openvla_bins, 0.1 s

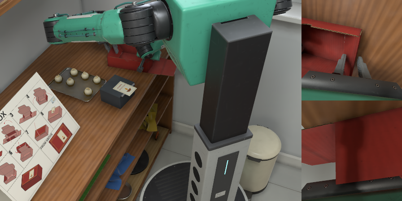R 10 -218 1909, 19 9 98, -96 -19 20, 1. L -193 -254 1904, 23 63 74, -94 -6 34, 30. Base. Camera 1999, -1 -72 -69

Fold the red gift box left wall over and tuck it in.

128 128 128 128 128 128 0 128 128 131 147 126 127 69 128 128 128
